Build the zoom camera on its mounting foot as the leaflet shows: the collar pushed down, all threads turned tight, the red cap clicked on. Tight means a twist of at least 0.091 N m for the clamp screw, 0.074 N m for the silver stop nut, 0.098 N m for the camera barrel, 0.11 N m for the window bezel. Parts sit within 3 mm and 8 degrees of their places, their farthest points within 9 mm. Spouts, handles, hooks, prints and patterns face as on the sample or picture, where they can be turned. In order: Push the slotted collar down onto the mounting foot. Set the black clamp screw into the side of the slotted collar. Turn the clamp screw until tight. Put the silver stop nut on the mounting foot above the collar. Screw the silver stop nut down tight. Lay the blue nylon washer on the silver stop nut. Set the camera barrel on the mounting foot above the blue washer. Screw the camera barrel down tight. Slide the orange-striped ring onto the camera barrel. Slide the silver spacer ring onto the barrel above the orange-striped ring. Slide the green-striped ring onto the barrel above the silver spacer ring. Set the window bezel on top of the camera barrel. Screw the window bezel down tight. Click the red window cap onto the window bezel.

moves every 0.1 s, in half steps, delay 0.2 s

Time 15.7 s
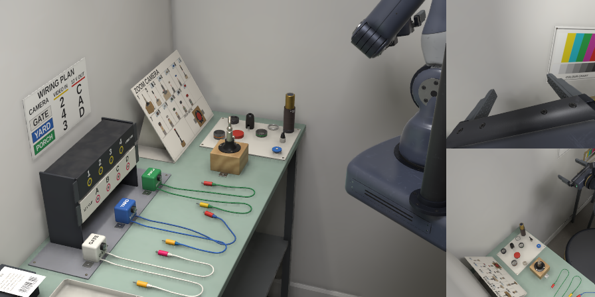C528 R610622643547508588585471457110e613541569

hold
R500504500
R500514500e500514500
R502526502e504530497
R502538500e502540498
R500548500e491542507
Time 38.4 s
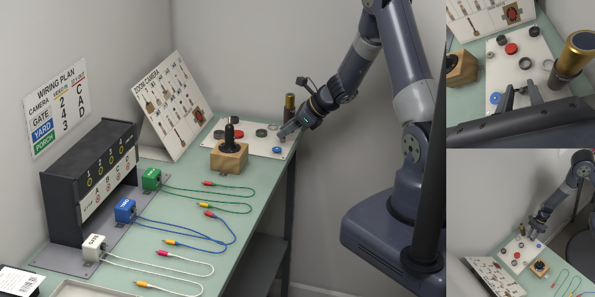C528 R543718671432570522532502595030e596601624

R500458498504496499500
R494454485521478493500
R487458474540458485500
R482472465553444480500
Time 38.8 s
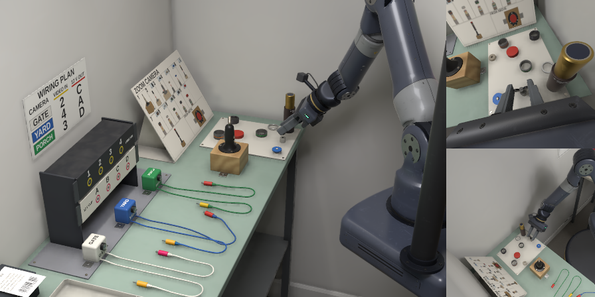C528 R543712671432570522529498596030e597596618

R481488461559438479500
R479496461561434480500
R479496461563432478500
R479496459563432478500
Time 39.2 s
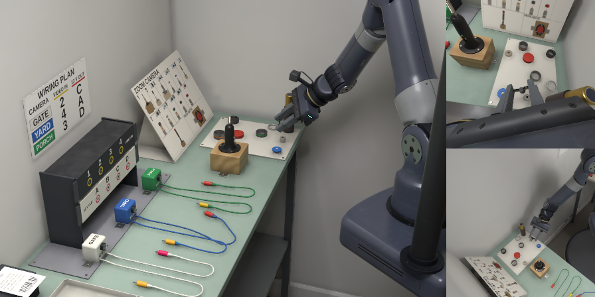C528 R538708662433571522479453586030e595592612

R481496459563432478500
R481496459563432478500
R479496459563432478500
R479494461563432478500
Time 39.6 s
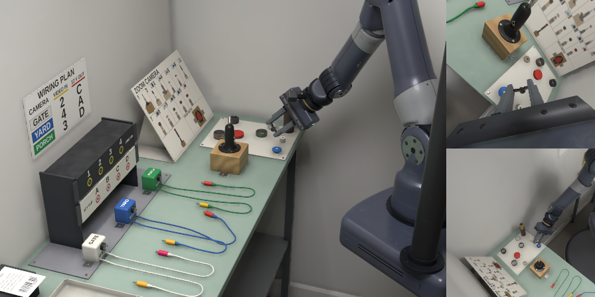C528 R534707655433571522441431542030e593590607

R481494461563432478500
R481496461563432478500
R479496461563432478500
R479496459563432478500
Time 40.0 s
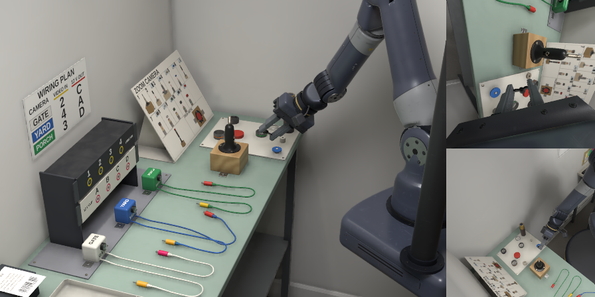C528 R529706646433571522426439473030e591589602

R481496461563432478500
R476496465559436479500
R471496472553444482500
R465496488534464490500
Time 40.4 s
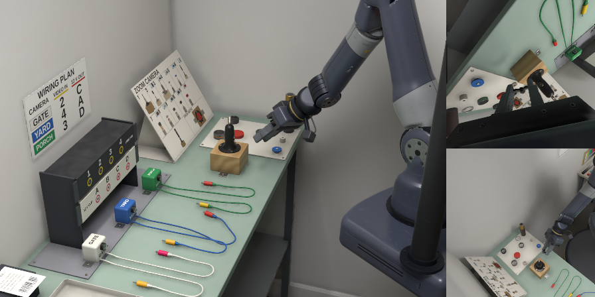C528 R524705637433571522453482414030e588587597

R465498504515484496500
R479500505
hold
R502498500
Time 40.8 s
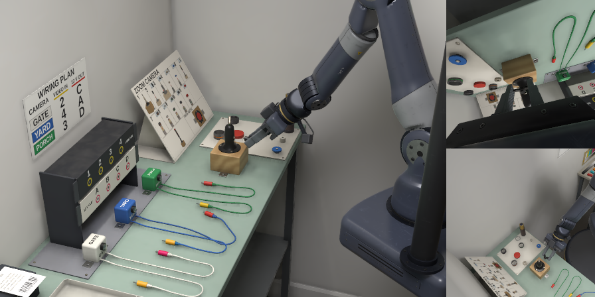C528 R517705636433571522468499405030e585588596

hold
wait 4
R500498500
R496498499
R492498501
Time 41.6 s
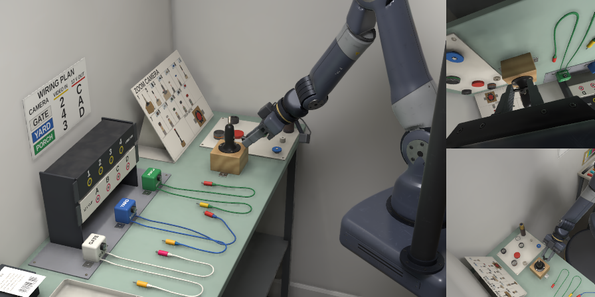C528 R517705636433571522468499405030e585588596

R492498503
R492498503
R489498505
R489500505
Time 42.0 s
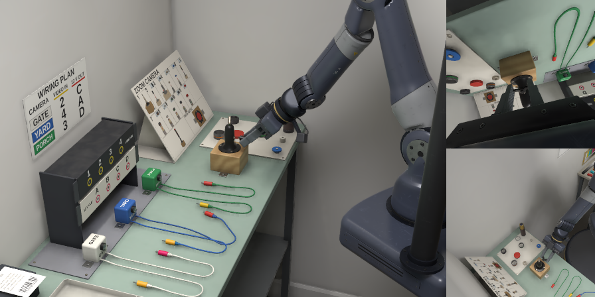C528 R515705636433571522468499405030e584589596

R492500503
R494498503
R496498503
R498498502
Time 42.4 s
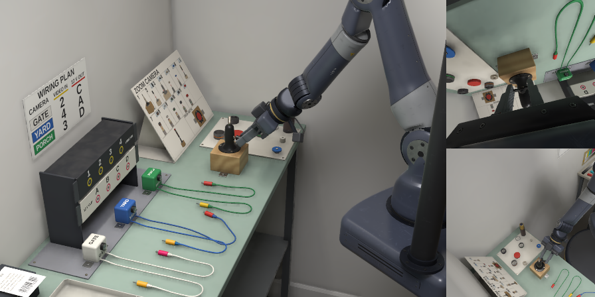C528 R513705637433571522468499405030e583589597

hold
hold
R500498500491500505500
R498498500481500508500
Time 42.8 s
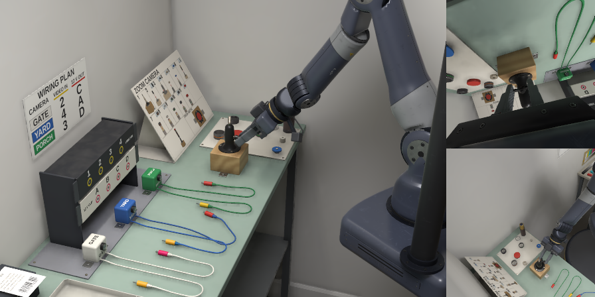C528 R512705637433571522468499405030e583590597

R498498500475500509500
R498498498468500512500
R498498498464500514500
R500498498464500512500
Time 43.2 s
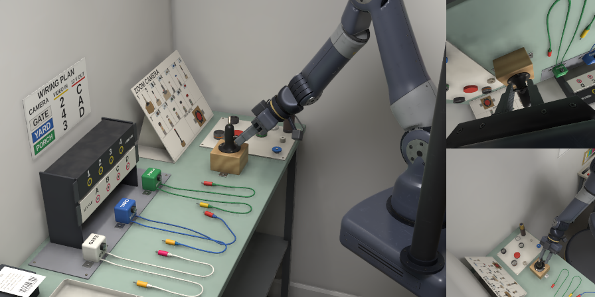C528 R512705637429570508469479407030e584591601

R500498498466500512500
R498498498466500514500
R498496498466502512500
R498496498464500512500
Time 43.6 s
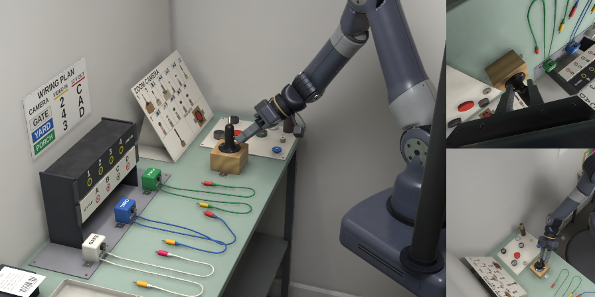C528 R512705636423563490472452417030e584595609

R498496498464500514500
R498496498466502514500
R500496500472500511500
R500496500479500507514
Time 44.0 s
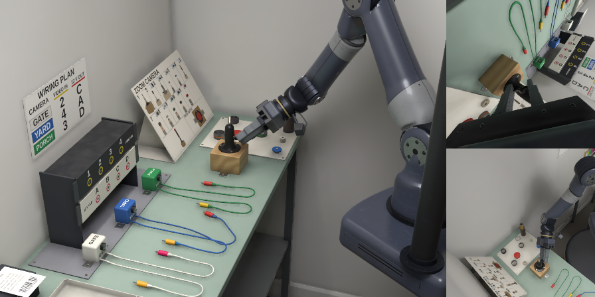C528 R512704636418551475477430433030e583600616

R500498500487502504500
hold
hold
hold
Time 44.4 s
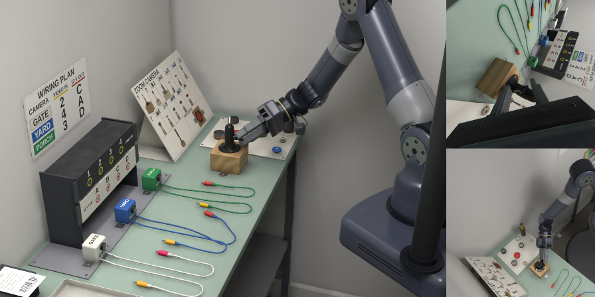C528 R512704636416545470479422441044e583603620

hold
R518490504
R533482508
R539480511505506507500
R535482508511514511500
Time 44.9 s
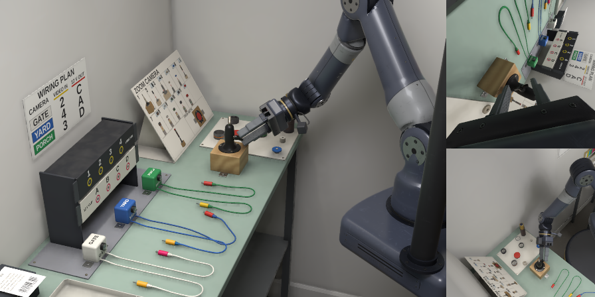C528 R515702637416545471479422441044e586601619

R520490501512520516500
R507500495514522520500
R501506494514524520500
R499506494514526520500
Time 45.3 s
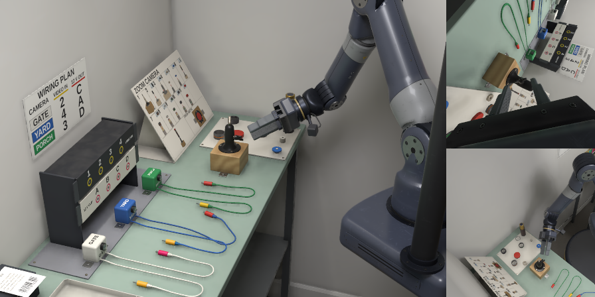C528 R520700638408536487480425437044e588600619

R499504492511526522500
R501504494509526523500
R501502496509526523500
R501504494509526523500
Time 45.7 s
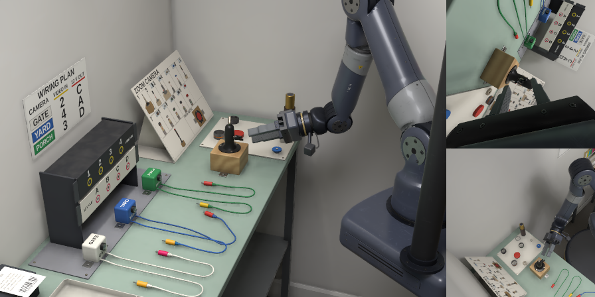C528 R520701636403521508479428434044e583605622

R499502494507526523500
R494502497505524523500
R484502502504516517500
R475500507503510510500
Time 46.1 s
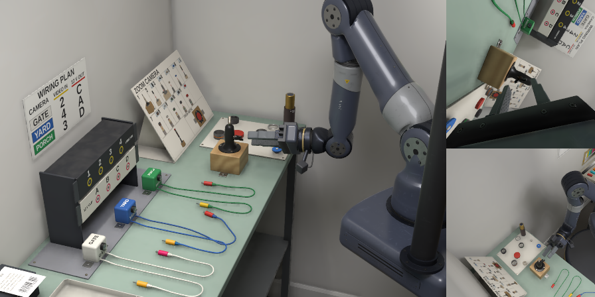C528 R519702636404504528478428435044e571616625

R483498506
R496498501
hold
hold
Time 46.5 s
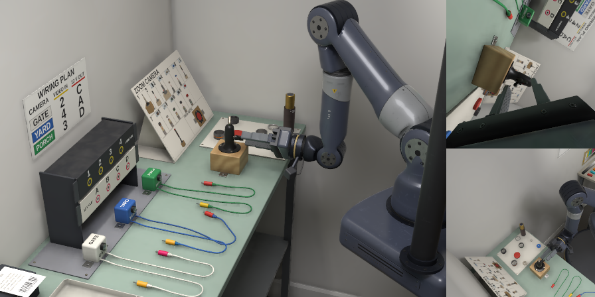C528 R516702637405499532478427435044e566619624

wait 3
R494500501
R486498502
R486498502
R488498502
R494500503
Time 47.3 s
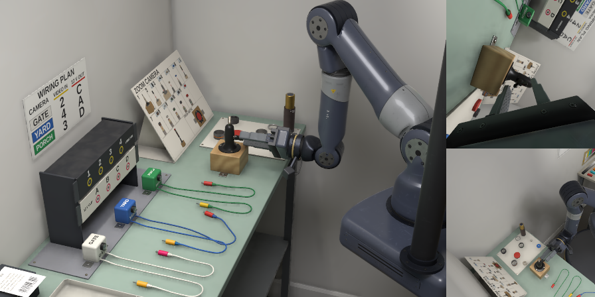C528 R513702637405499532478427435044e565618622

hold
hold
R502498498500500500482
hold
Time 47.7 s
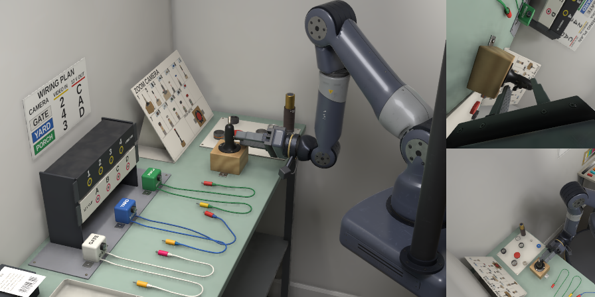C528 R512703638405499532478427435044e565618622

R502498500
hold
hold
R502496498500500502495
hold
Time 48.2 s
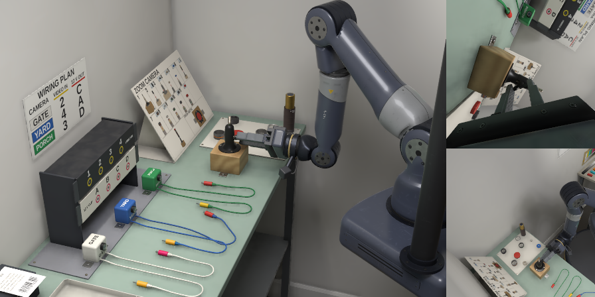C528 R512703638405500532478427435030e565618622

hold
R502496498468500512500
R502496498432500524500
R500496500411500531500
R500496500401500536500
R500498500396500537500
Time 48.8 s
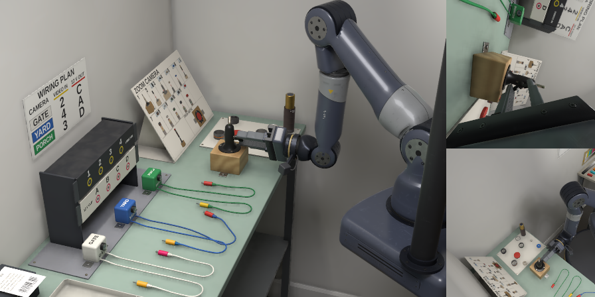C528 R512703638405500532488408464030e565618622

R500498500396500537500
R500498500395500537500
R500498500395500537500
R500498498396500537500
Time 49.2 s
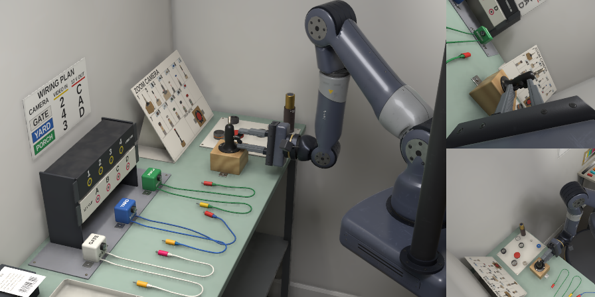C528 R512703638405500532514410540030e565618622

R500498498395500537500
R500498498396498537500
R500498498395498537500
R500498498395500537500
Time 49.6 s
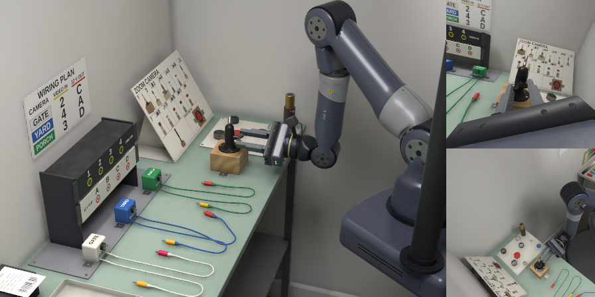C528 R512703638405500533531472591030e565619622

R500498498399500536500
R500498498407498533500
R500498498424498527500
R500498498449500520500
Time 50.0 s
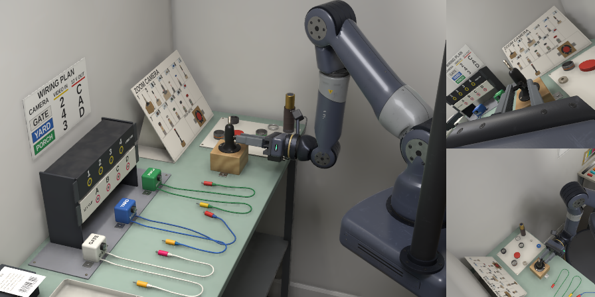C528 R512703638405500532526558577030e565618622

R500498498472500511510
R500498498487498504500
hold
R502498500500500500500
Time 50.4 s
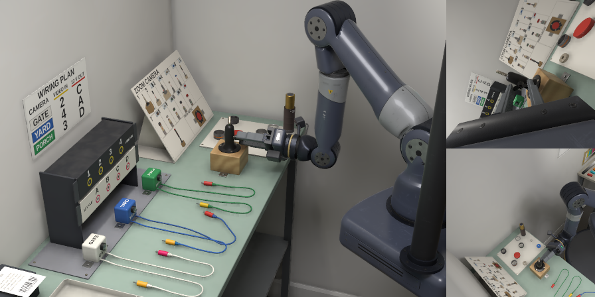C528 R512703638405500532520579559040e565618622

R502498500506500499500
R502498500534500488500
R502500500565500478500
R502500498588500471500
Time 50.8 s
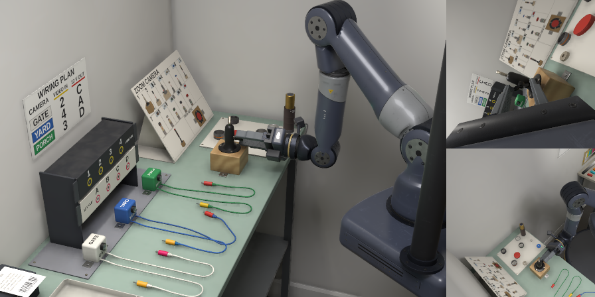C528 R512702638405499532521575563040e565618622

R502498498599500466500
R502498500604502463500
R502498500604502463500
R500498498605500463500
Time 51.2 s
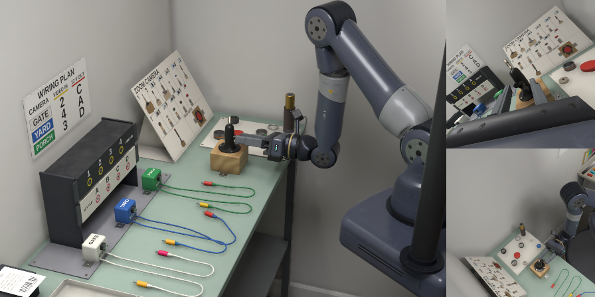C528 R512702638405499532532513594040e565618622

R500498498605498463500
R502500500605500463500
R502500500605500465500
R502498500605500463500
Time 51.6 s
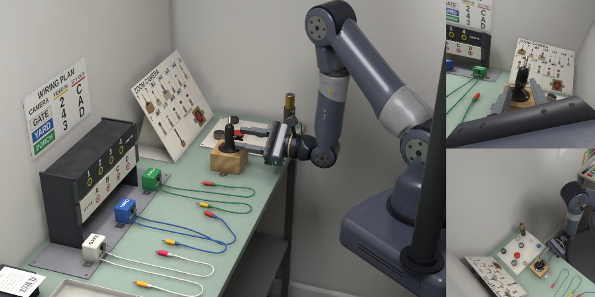C528 R512702638405500532524435572040e565618622

R502498500605500463500
R502498498605500463500
R502498500603500465500
R502498500591500469500
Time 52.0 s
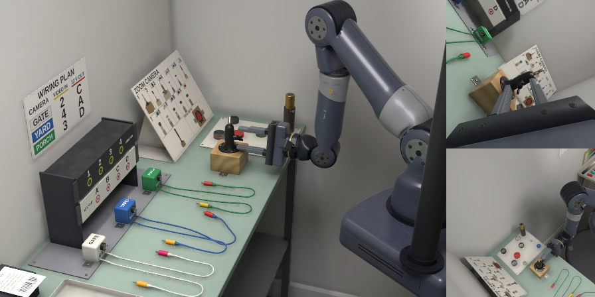C528 R512703638405500532497400491040e565618622

R500500500578500474500
R500500498553500480500
R502498498530500490486
hold
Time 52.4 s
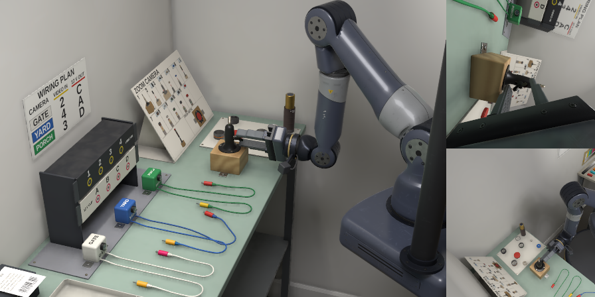C528 R512703638405499532481421441040e565618622

hold
R500498498500500500500
hold
R500498498500500500495
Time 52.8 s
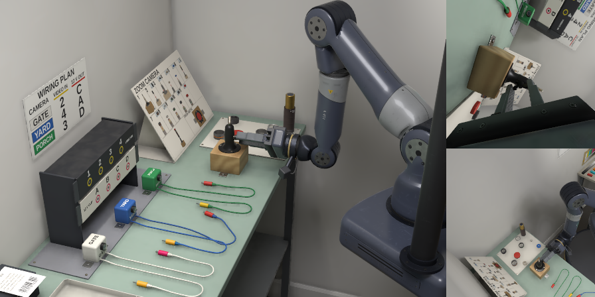C528 R512703638405499532478427435030e565619622

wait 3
R500498498466500512500
R500498498432500524500
R500498498411500531500
R500498498401500534500
R500498498395498537500
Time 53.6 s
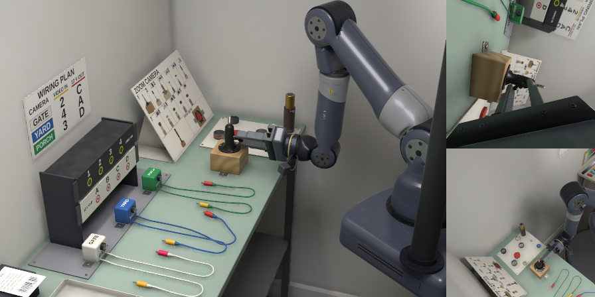C528 R512703638405499533488408462030e565619622

R500498498395498537500
R500498498395500537500
R500498498395500537500
R500498498397498535500
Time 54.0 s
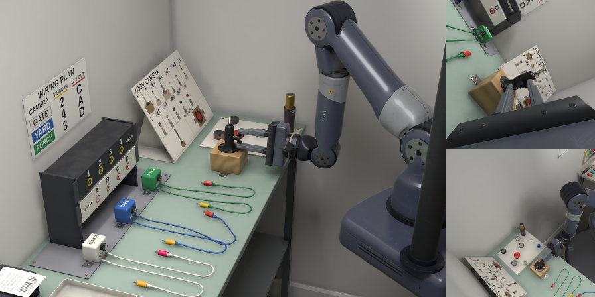C528 R512703638405499532514409539030e565619622

R500496498397498535500
R500496498399500536500
R502496498398500538500
R502496498396498537500
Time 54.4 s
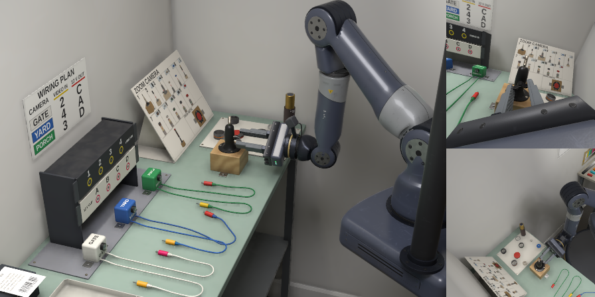C528 R512703638405500533531469590030e565618622

R502496498399498536500
R502496498411500533500
R502496498426500527500
R502496498449500520500
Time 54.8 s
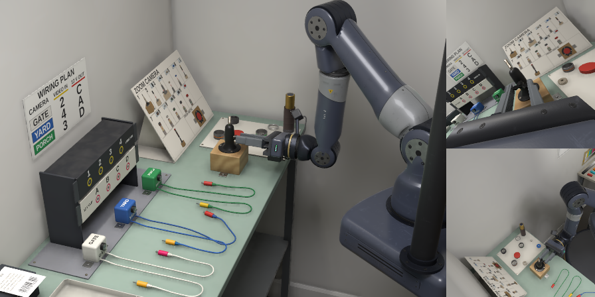C528 R512703638405500533527555579030e565618622

R502496498472500511510
R502496498489500505500
hold
hold
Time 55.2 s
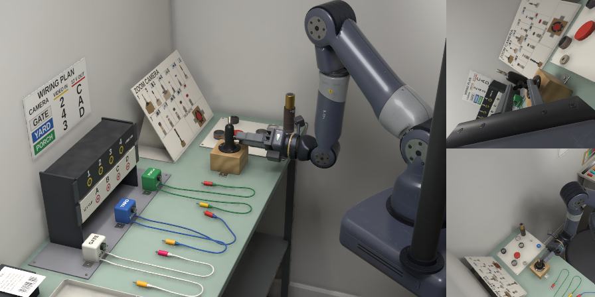C528 R512702638405500533521575563039e565618622

R500500500506500499500
R502500500534500490500
R502500500563500478500
R502498500584500470500
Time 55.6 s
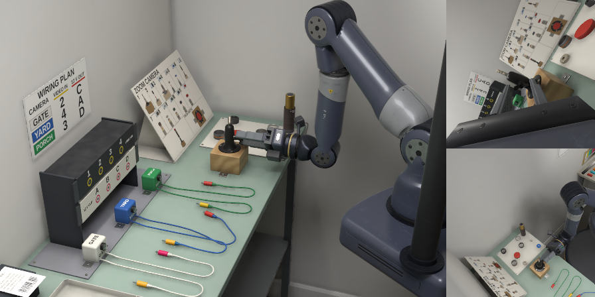C528 R512703638405499533522572566040e565619622

R502498498597500466500
R502498498603500465500
R500498500604500463500
R500500500604500463500
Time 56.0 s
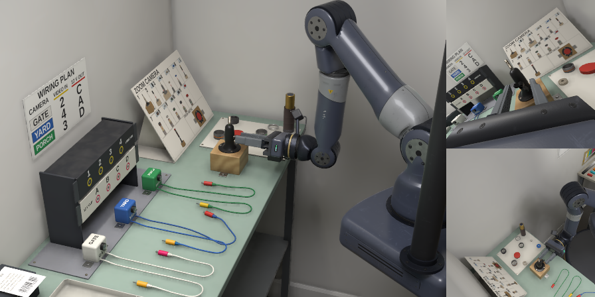C528 R512703638405499532532510594040e565618622

R502498498603500465500
R502498498603500465500
R502498500604500463500
R502500500604500463500
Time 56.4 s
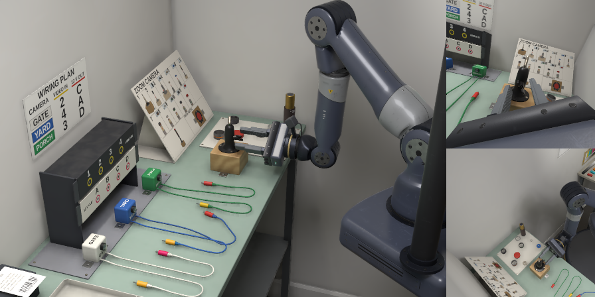C528 R512702638405499532524433570040e565618622

R502498500605500465500
R502498500605500465500
R502498500601500464500
R502500498591500467500
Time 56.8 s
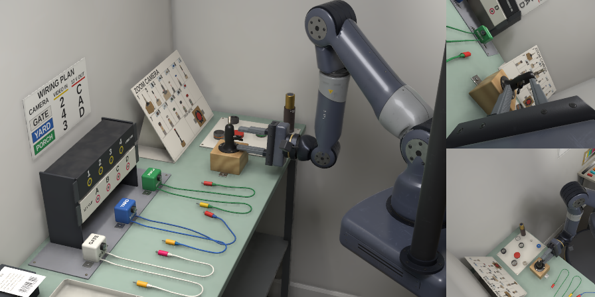C528 R512702638405499532501400500040e565618622

R502500498576500473500
R500498500551500482500
R500498500527500491486
R502498498511500495500
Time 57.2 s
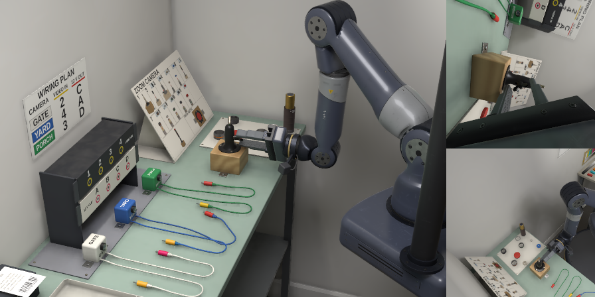C528 R512703638405500532480424439040e565618622

R502498498502500498500
hold
hold
R502498498466500512495
